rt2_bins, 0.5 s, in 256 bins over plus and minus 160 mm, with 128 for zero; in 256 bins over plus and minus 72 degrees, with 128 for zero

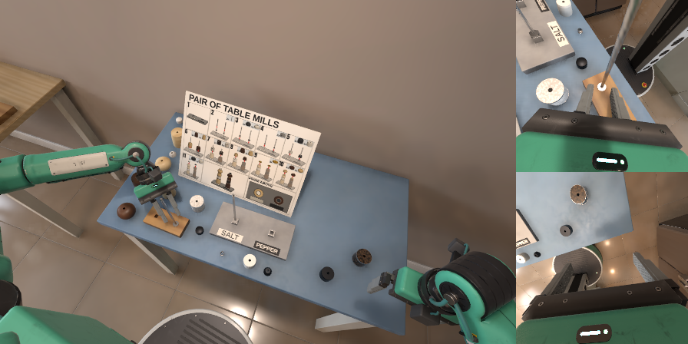R 447 -365 215, 0 0 -100, 0 -100 0, 110. L 424 247 49, -35 -62 -71, -87 49 -1, 30. Base. Camera 242 -109 806, 50 21 -84, 45 -89 4

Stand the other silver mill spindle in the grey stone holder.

0 128 128 128 128 128 128 0 122 117 126 128 128 128 185 128 128 128
